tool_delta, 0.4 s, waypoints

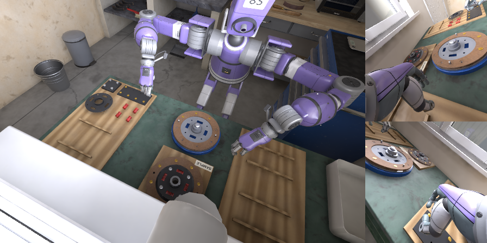R -118 667 666, 0 100 1, -9 1 -100, 10, tips 17 29 106, 18 65 107, 6 43 74, -10 40 66. L 296 658 352, 0 100 0, 93 0 36, 43, tips 14 -18 124, 23 -75 126, 6 -76 126, -10 -40 66. Base. Camera 730, 6 80 59, 100 -7 0

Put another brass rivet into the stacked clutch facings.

R357443516499499478501t500500500i500500500m500500500r500500500 L500500499500500500501t500500500i500499500m500500500r500500500 B500500500
